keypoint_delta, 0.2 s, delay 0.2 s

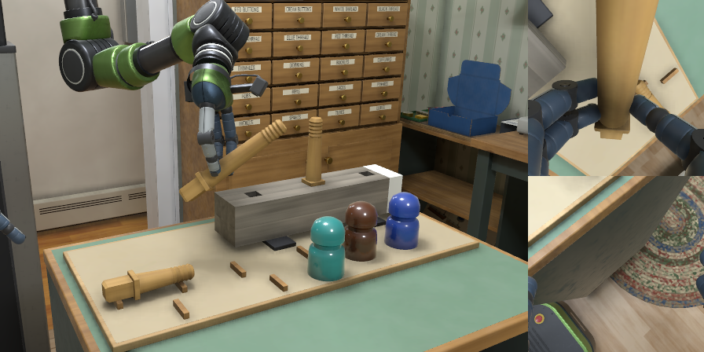R -372 350 703, 56 81 -13, -13 -7 -99, 126, tips 0 -75 146, 12 74 147, -12 74 147. L -66 261 832, 9 95 -30, -22 -27 -94, 20, tips 0 18 144, 12 -19 147, -12 -19 146. Base. Camera 433, 0 32 95, 100 -2 0

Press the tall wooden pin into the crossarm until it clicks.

R500500500 L487511595564457462581443423t500476489i500520492m500521492 B500500500
